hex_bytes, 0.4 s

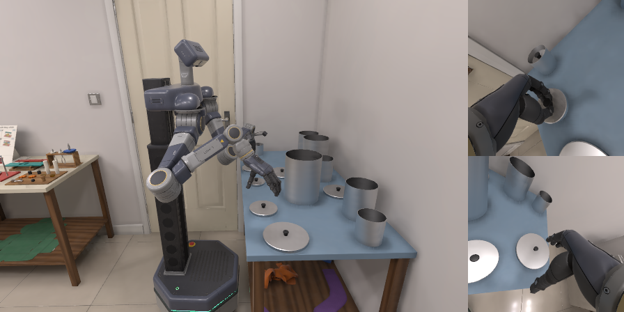R 100 434 858, 0 100 0, 92 0 -40, 96, tips 15 -12 123, 21 106 124, 4 106 125, -13 107 122, -28 104 102. L 115 562 1641, 0 100 0, -15 0 -99, 12, tips 16 -33 123, 24 -60 125, 6 -60 125, -10 -40 62, -21 -39 56. Base. Camera 1378, -1 33 94, 100 3 0

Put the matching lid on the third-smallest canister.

8048038018008008000008008008008008008008008008008008008008008008008285675577FC7F9538FFF8008008007F880E7FB8008008008018017DD7FA7F87DB800800800
